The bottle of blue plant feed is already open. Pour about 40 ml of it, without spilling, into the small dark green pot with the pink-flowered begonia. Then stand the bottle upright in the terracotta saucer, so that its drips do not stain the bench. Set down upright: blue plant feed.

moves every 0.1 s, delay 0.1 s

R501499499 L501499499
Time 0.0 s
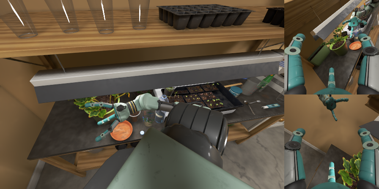C545 R447608314410507457457504590142t500418647i571541647m429541647e569616330 L377584275556507583583505444142t500582647i571459647m429459647e376564166

R507501496499501501500
R516504490497504503500
R528510484494507504500
R539515480491510506500
R546522481489513506500
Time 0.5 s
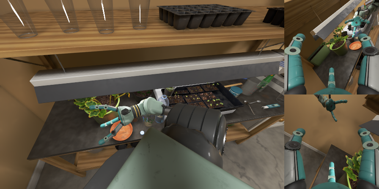C545 R453610311408503461462507592142t500418647i571541647m429541647e574618323 L377584275556507583583505444142t500582647i571459647m429459647e376564165

R549528485488516506500t500501500i499500500m501500500
R548534495487518505500t500503501i496497502m504497502
R545539505487518503500t500512504i485491505m515491505
R544540512488519501500t500503501i498499501m502499501
R545539514488519500500t500511502i485492503m515492503
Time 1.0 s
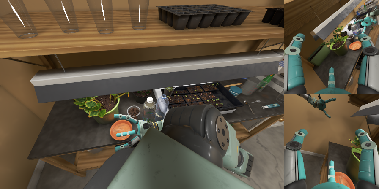C545 R472623309402491485483522596130t500425649i563536650m437536650e587622283 L376584275556507583583505444142t500582647i571459647m429459647e375564166

R549533513488519500500t500497497i504503496m496503496e499490434
R555527510488519501500t500498498i504502497m496502497e491490432 L502498500
R560520507488518501500t500498497i505503496m495503496e484490431
R563514506487518502500t500506501i495497501m505497501e479491436
R564509508486517502500t500518502i479488503m521488503e479492447
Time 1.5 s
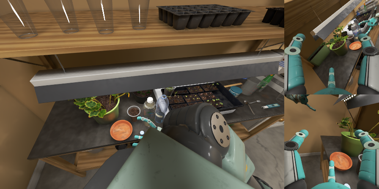C545 R494636315401491514510538592130t500426647i563537647m437537647e587617253 L376584276556507583583505444142t500582647i571459647m429459647e375564166

R564506511484516503500t500506501i496498501m504498501e480495459
R563503516483514504500t500508500i492495501m508495501e483498473
R562500522482512505500t500492498i509505497m491505497e487502486
R559498528482511506500t500499500i498499499m502499499e492506498
R556497534482510506500t500494498i507504497m493504497e496510509
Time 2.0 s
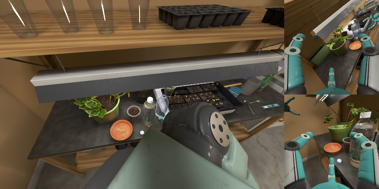C545 R524636320408493538527560576111t500435648i555532649m445532649e581613234 L379582275556507582582505443142t500582647i571459647m429459647e377562166

R552496540481508506500e500513519
R548495545481506506500t500497499e503515529
R542495547482504506500e506515535
R535495545484503505500e506514537
R527495539487502504500e505512535
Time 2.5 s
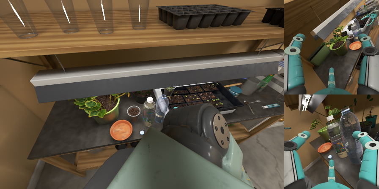C545 R544635337412498548527580554121t500431647i559534646m441534646e582618242 L379582275556507582582505443142t500582647i571459647m429459647e377562166

R521496532490501503500e505508529
R513497522494501502500
hold
R503499503499501501500
R501499500
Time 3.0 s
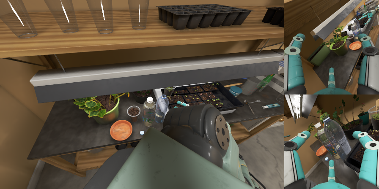C545 R548636351413500548525586544121t500431647i559534646m441534646e582623256 L376584276556507583583505444142t500582647i571459647m429459647e375564166

R501499499
R501499500500500500500
hold
R499500501
R490503504
R479506509
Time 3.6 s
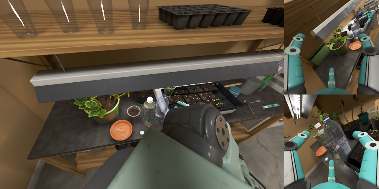C545 R548636351413500549524587544121t500431647i559534646m441534646e582623256 L376584276556507583583505444142t500582647i571459647m429459647e375564166

R469509514
R464511517
R465510518
R469507516
R477505513e485512511
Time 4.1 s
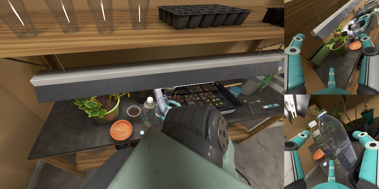C545 R534640357413500549524587544121t500431647i559534646m441534646e576628260 L376584276556507583583505444142t500582647i571459647m429459647e375564166

R483503510
hold
hold
R500499500
Rt500507500i495497500m505497500
hold
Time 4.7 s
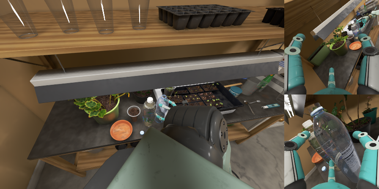C545 R529642360413500549524586544121t500431647i559534646m441534646e572632263 L376584276556507583583505444142t500582647i571459647m429459647e375564166

Ri495497500m505497500
Ri495497500m505497500
Ri495497500m505497500
Rt500501500i495497500m505497500
Rt500503500i499500501m505497501
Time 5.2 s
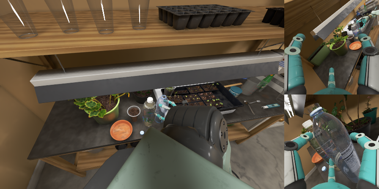C545 R529642360413500549524587544105t500438647i552530646m449530646e572632263 L376584276556507583583505444142t500582647i571459647m429459647e375564166

Rt500504500m501500501
Rt500504500
Rt500504500i500499500
Rt500503500i501500500
Rt500503500m499500500
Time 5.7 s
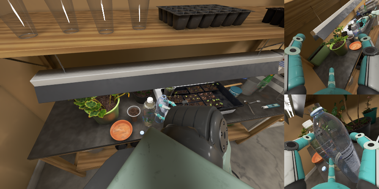C545 R529642360413500549524587544101t500443647i553530647m450529647e572632263 L376584276556507583583505444142t500582647i571459647m429459647e375564166

hold
Rt500502500
hold
Rm499501500
Rt500499500i497498500m503499500
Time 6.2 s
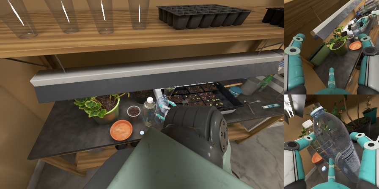C545 R529642360413500549524587544100t500446647i554531647m449529647e572632263 L376584276556507583583505444142t500582647i571459647m429459647e375564166

Rt500504500i490494500m510495500
Rt500511499i482490499m518490498
Rt500514499i479488499m520489498
Ri479489499
Rt500515498i474485496m519495497
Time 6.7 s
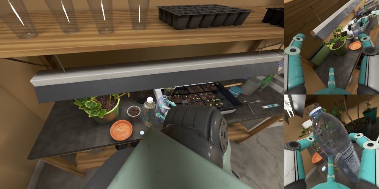C545 R528641360413500549524587544085t500452646i550529647m458520647e572632263 L376584276556507583583505444142t500582647i571459647m429459647e375564166

Ri474484496m517498497
Ri475484496m516500497
Rt500511498i477484497m515502498
Rm516502498
Rm516503498
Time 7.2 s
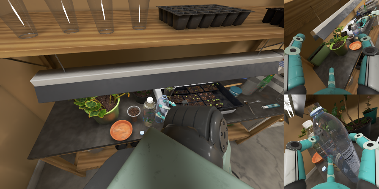C545 R528641360413500549524587544081t500455646i550529647m461518646e572632263 L376584276556507583583505444142t500582647i571459647m429459647e375564166

hold
R502499499t500510498i479484497m515505498
R503496495500500500500t500508499i481484498m514506499
R504493490t500507499i482485498m512507499
R506488483499499501500t500505500i482486499m510506499
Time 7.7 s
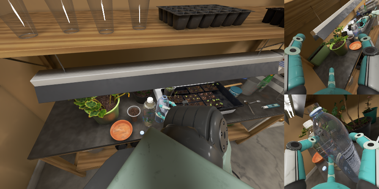C545 R529641360413500549524587543081t500456646i552529647m462521647e572632263 L376584276556507583583505444142t500582647i571459647m429459647e375564166

R507483477498499502500
R508478471498498502500t501503500i481487499m507502499
R508474467498498502500t501503499m506502499
R507468461t501503499i481488499
R506463458499497501500t501503499i482488499m506502499e509477463
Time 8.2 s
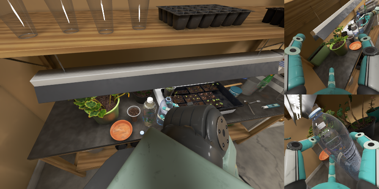C545 R531633349412500547522589541083t500456646i553529647m462523647e576627254 L376584275556507583583505444142t500582647i571459647m429459647e375564166

R502456457503496499500t501503500
R499453463508495496500t501503500
R500458478514498493500
R504469494518501491500
R509481507520504490500
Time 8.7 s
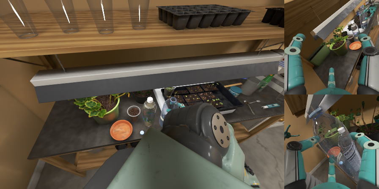C545 R535614332410500544525583550083t500456646i553529647m462523646e582615237 L379582275556507582582505443142t500582647i571459647m429459647e377562166

R511489514521506490500
R511494518521508490500e483519509
R509497519520510489500e478522509
R507498519519511489500
R505499519518511488500
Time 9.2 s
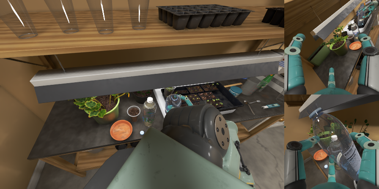C545 R535612341415500553542560568083t500456646i552529647m462523646e575622241 L376584276556507583583505444142t500582647i571459647m429459647e375564166

R505500520517512488500
R506502521517513487500
R508504522516513487500
R510506523516513486500e471521514
R512507524515514485500e470521516
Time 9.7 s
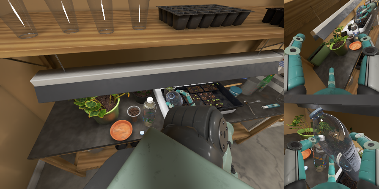C545 R538614350426500567563533570083t500456646i552529647m461522646e565630245 L376584276556507583583505444142t500582647i571459647m429459647e375564166

R513507524514515485500e469520517
R514507525513515485500i484487499m507505500e470518517
R514506525512515485500e471517518
R513505525511516485500e470516520
R513503525510516485500e470516521
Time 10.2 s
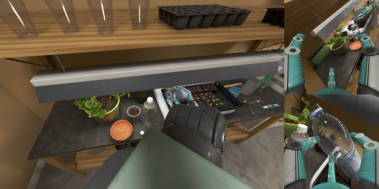C545 R544617361441500581581505559083t500456646i552530647m461522647e553638252 L376584276556507583583505444142t500582647i571459647m429459647e375564166

R512502523509515485500e472514521
R511501521508513486500e475511520
R508500517506510489500e479508517
R507500513504508491500
hold
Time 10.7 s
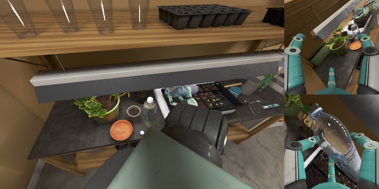C545 R548618371458499591589483542083t500456646i552530647m461522647e542643260 L376584276556507583583505444142t500582647i571459647m429459647e375564166

hold
Rt501503499i485486499m507505499
hold
hold
R501499500501500499500
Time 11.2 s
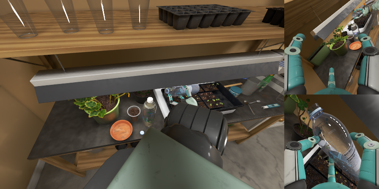C545 R549618372460500592590480539083t500455646i552529646m461522646e540644262 L376584275556507583583505444142t500582647i571459647m429459647e375564166

hold
Re506498495
Re520493486
R501499499e533488479
Re539484477
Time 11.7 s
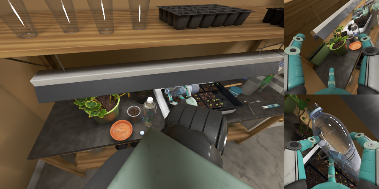C545 R549618372460500592590479539083t500455646i552529646m461522646e542643260 L376584275556507583583505444142t500582647i571459647m429459647e376564166

Re541482479
Re542479481
Re543477484
Re543475487
Re538477491
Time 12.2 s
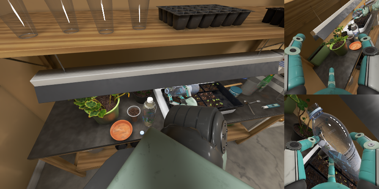C545 R549618372460499592590479539083t500455646i552529646m461522646e560635251 L376584276556507583583505444142t500582647i571459647m429459647e375564166

hold
hold
hold
hold
R500498510500501499500
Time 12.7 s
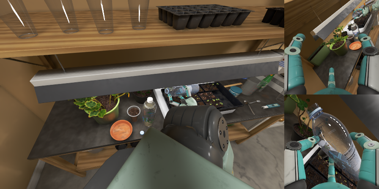C545 R549618372460499592590479539083t500455646i552529646m461522646e569629249 L376584276556507583583505444142t500582647i571459647m429459647e375564166

R498496521500502499500
R496495536500503498500
R495494546500504498500
R494494555500505498500
R493493560500506498500e474524565
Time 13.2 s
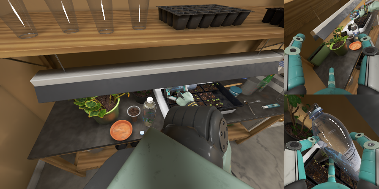C545 R547617385464500593591478536083t500455646i552529646m461522646e571632259 L376584276556507583583505444142t500582647i571459647m429459647e375564166

R493495562500506497500e467523568
R493496562500506497500e466517568
R494498562499506497500
R493498562499506497500
R493499562498506497500
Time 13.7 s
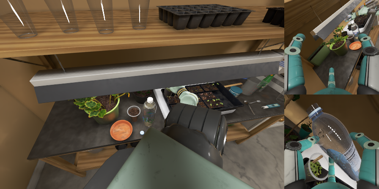C545 R544616411471502596593476528083t500455646i552529646m461522646e560639286 L376584275556507583583505444142t500582647i571459647m429459647e375564166

R493499562497506497500
R493502562494506497500
R492504560492506498500
R491508554491506498500
R490511546490506498500
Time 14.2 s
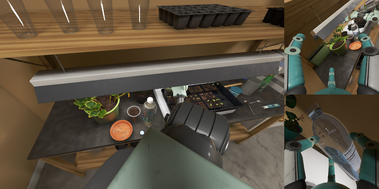C545 R541618438480509598594475522083t500455646i552529646m461522646e548637312 L377584275556507583583505444142t500582647i571459647m429459647e375564165

R491513535490505498500
R493512525491504498500
R495507514
R498502505
hold
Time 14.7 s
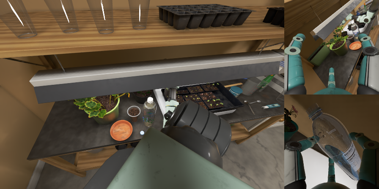C545 R538624451486521597595476519083t500455646i552529646m461522646e537632327 L377584275556507583583505444142t500582647i571459647m429459647e376564165

hold
hold
hold
R500497498
hold
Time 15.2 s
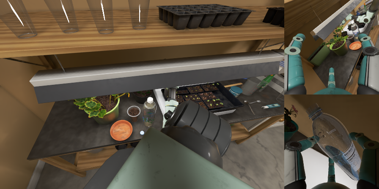C545 R538624451486522597595476519083t500455646i552529646m461522646e537632328 L377584275556507583583505444142t500582647i571459647m429459647e376564165

R501496497
hold
hold
hold
R500498499
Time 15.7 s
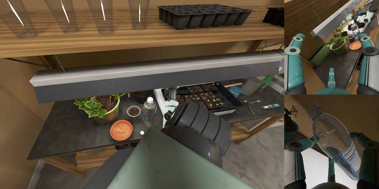C545 R538623450486522597595476519083t500455646i552529646m461522646e537632327 L377584275556507583583505444142t500582647i571459647m429459647e376564165

hold
hold
hold
hold
hold
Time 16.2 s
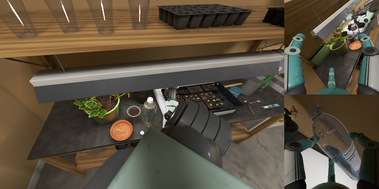C545 R538624451486522597595476519083t500455646i552529646m461522646e537632327 L377584275556507583583505444142t500582647i571459647m429459647e376564165

hold
Re507499500
Re516498498
Re518498498
hold
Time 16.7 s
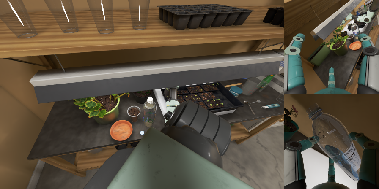C545 R538624451486522597595476519083t500455646i552529646m461522646e539631327 L377584275556507583583505444142t500582647i571459647m429459647e376564165

hold
R500498498
hold
R500498498500500499500
hold
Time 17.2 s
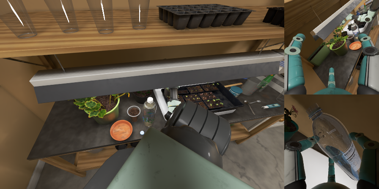C545 R538623451486522597595476519083t500455646i552529646m461522646e542631327 L377584275556507583583505444142t500582647i571459647m429459647e376564165

Re503499501
Re515496500
Re527493499
Re534489499
Re535487500
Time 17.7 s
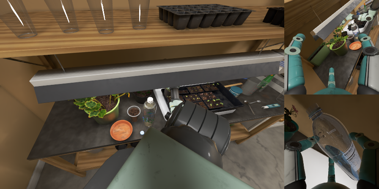C545 R538623451486522597595475519083t500455646i552529646m461522646e546630326 L377584275556507583583505444142t500582647i571459647m429459647e376564165

Re534485501
Re532484502
Re525486503
hold
hold
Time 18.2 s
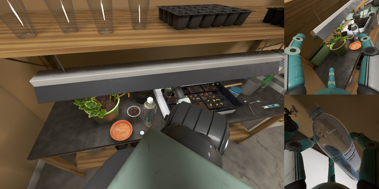C545 R538624451486522597595475519083t500455646i552528646m461522646e560625326 L377584275556507583583505444142t500582647i571459647m429459647e375564165

hold
hold
R498501504499501499500
R495506510497502498500
R491512517494503498500
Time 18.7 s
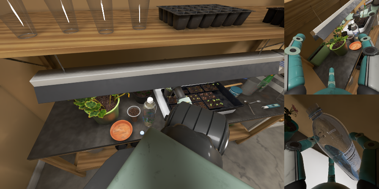C545 R538624451487522597595476519083t500455646i552529646m461522646e562624327 L377584275556507583583505444142t500582647i571459647m429459647e375564165

R488517521492504497500
R486520522491505497500
R484522522490505497500
R484524519491505497500e468491525
R486525516492504497500e471490522
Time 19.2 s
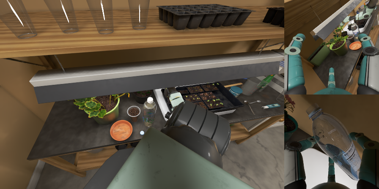C545 R532634461494534594595475516083t500455646i552528646m461522646e550622335 L377584275556507583583505444142t500582647i571459647m429459647e375564165

R488526512493503497500
R490524509495502498500
R491522506496501498500
R493519504497501498500
R495514502
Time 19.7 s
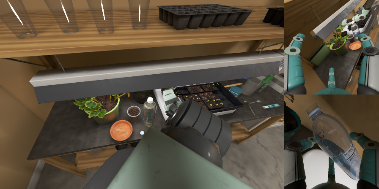C545 R527645466498543590595473515083t500455646i552528646m461522646e540618343 L377584275556507583583505444142t500582647i571459647m429459647e376564165

R497509501
R498504499499500499500
R499500499
hold
hold
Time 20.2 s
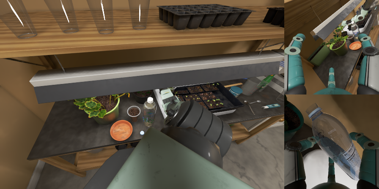C545 R526649467499545590595473515083t500455646i552528646m461522646e537617344 L377584275556507583583505444142t500582647i571459647m429459647e376564165

hold
hold
hold
hold
R501496498
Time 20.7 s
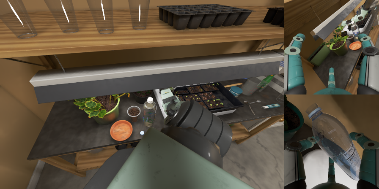C545 R526650467499545589595473515083t500455646i552528646m461522646e537617344 L377584275556507583583505444142t500582647i571459647m429459647e376564165

hold
hold
hold
R499498499501499498500
R497500499501498496500
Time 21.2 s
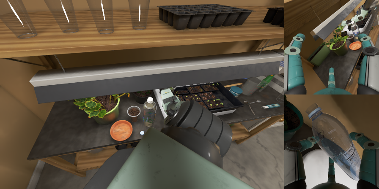C545 R526649467499545589595473515083t500455646i552528646m461522646e537617344 L377584275556507583583505444142t500582647i571459647m429459647e376564165

R495502499501497493500
R494502499500497491500
R494503500500496490500
R493503500500496491500
R494502500501496492500
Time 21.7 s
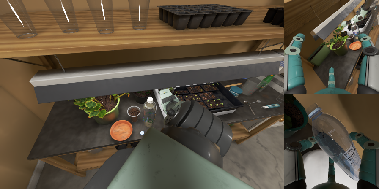C545 R524651467499544590591463519083t500455646i552528646m461522646e536617345 L377584275556507583583505444142t500582647i571459647m429459647e376564165

R495501499501497493500
R497499499501497494500t500509499i478489498m511494498
R499497499500498495500
R501496500500498496500
R501495499500499497500
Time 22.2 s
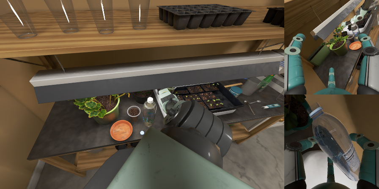C545 R522652468499544590587455523081t500455646i549530646m460517646e535616346 L377584275556507583583505444142t500582647i571459647m429459647e376564165

hold
Rt500510499i480487498m514499498
hold
hold
hold
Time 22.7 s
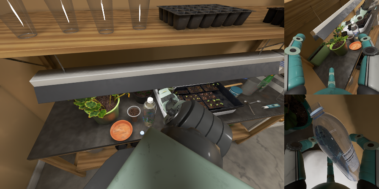C545 R522652468499544590586454523081t500456646i549530646m459517646e535615346 L377584275556507583583505444142t500582647i571459647m429459647e376564165

hold
hold
hold
hold
hold
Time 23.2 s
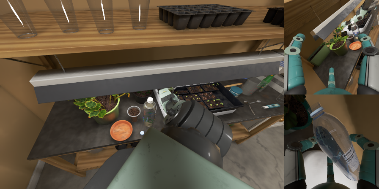C545 R522652468499544590586454523080t500456646i549531646m460517646e535615346 L377584275556507583583505444142t500582647i571459647m429459647e376564165

R500497499501498496500
R499496500501497493500
R500494501501496491500
R500492501501496491500
R502491500500497493500
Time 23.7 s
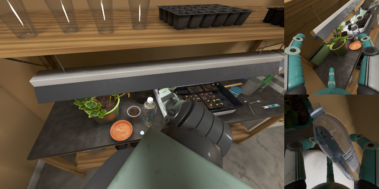C545 R522652469499543590581448526079t500457646i549531646m461515646e536615347 L377584275556507583583505444142t500582647i571459647m429459647e376564165

R502492499500497494500
hold
hold
hold
hold
